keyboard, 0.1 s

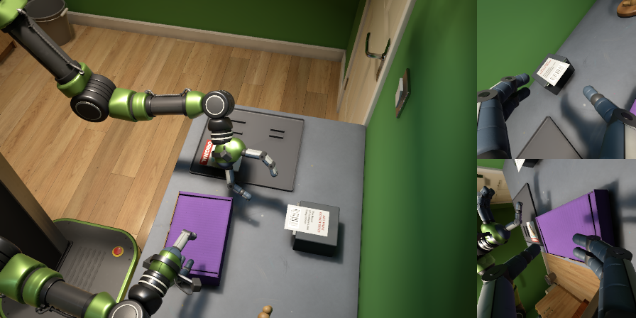R -116 906 407, 30 67 68, -27 74 -62, 48, tips 0 -33 145, 12 32 146, -12 32 147. L 59 914 601, 70 43 -57, -69 61 -39, 80, tips 0 49 145, 12 -47 146, -12 -47 147. Base. Camera 1062, 0 80 60, 100 0 0

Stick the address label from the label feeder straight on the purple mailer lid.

R> w1 L> d1 f2 i1 l1 x6 thumb 0 -5 0 index 0 5 0 middle 0 4 0
